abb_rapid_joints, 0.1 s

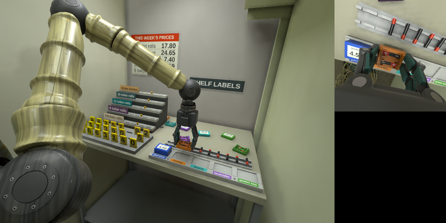R joints 136 -6 -76 129 54 -58 -69, 347 -617 919, 0 0 -100, -60 -80 0, 65. Torso joints 467. Camera -212 -368 1249, 92 -26 -30, -26 -96 4
MoveAbsJ [136.0,-5.7,-75.9,128.6,54.4,-58.2,-69.4], vmax, fine, tool0;
g_MoveTo 65.0;
Set_torso [467.5];

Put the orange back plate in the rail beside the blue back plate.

MoveAbsJ [135.9,-6.2,-75.2,131.5,55.6,-56.5,-70.1], vmax, fine, tool0;
g_MoveTo 55.5;
